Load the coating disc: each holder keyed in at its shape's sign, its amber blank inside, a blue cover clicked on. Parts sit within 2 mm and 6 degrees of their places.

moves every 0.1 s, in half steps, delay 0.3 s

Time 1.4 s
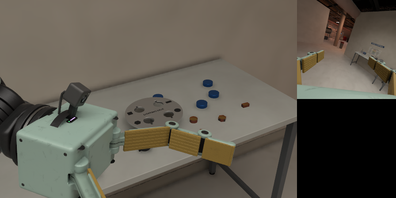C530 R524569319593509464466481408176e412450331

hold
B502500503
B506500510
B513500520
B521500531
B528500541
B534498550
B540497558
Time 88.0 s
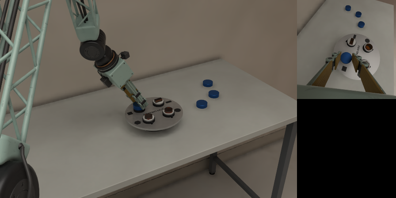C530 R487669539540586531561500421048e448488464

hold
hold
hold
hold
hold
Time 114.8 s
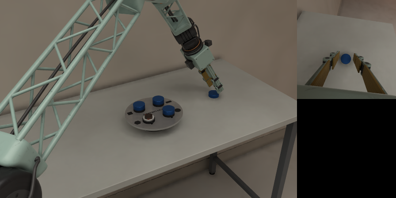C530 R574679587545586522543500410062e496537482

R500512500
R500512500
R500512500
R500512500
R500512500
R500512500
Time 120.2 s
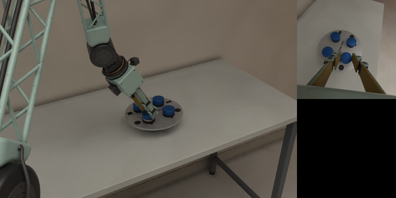C530 R497666519540587530561500421049e456481456

R502504500
R500506500
R500508500
R500508500
R500508502
R500504500
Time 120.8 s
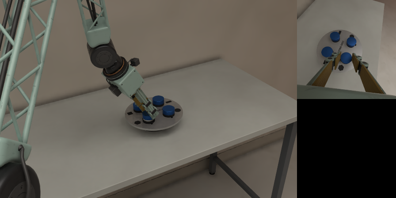C530 R497667519540587530561500421049e456482457

R500502500
R500502500500500500514
hold
hold
hold
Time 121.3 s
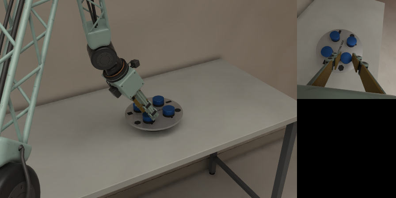C530 R497669519540587530561500421049e457483458

hold
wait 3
R500490500
R500480500
R500476498
R500482500500500500460
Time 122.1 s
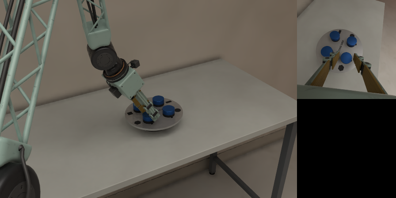C530 R497668519540587530561500421063e456483458

R502492502500500500460
R506496504500500500460
R506500504500500500465
hold
R500506500
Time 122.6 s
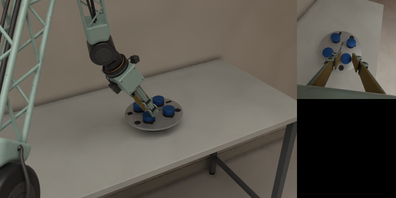C530 R498664519540587530561500421035e456480455

R500512500
R500516500
R500516500
R500520500
R500526500
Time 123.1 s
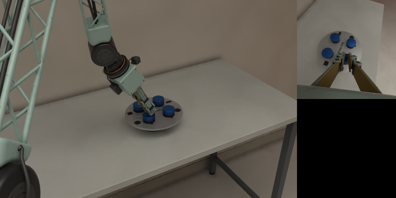C530 R498666520540586530561500421014e457481456

R500526500
R500528500
hold
hold
R500518500
R500502498498500502540
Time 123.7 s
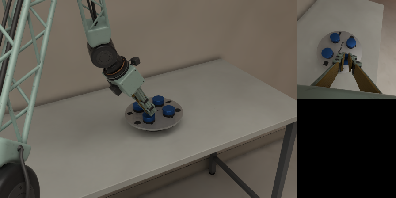C530 R498666519540586531561500421014e457482457

R497470492500500502540
R495436482504500500540
R490410469506498498540
R485410463508498497539
R487424465508500497500
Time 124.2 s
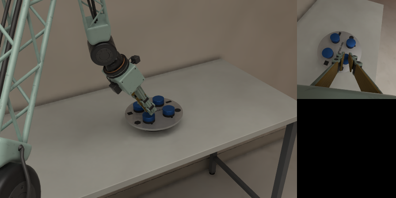C530 R498660518540586532561501421031e456477451

R490440469506500498500
R492462478
R495478486502500500500
R498490496
R500498498
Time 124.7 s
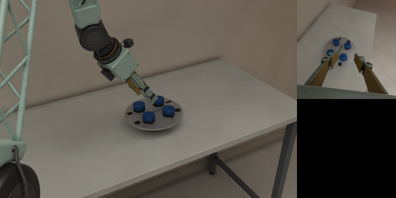C530 R495642510541583537562505422070e451463434

hold
hold
hold
hold
hold
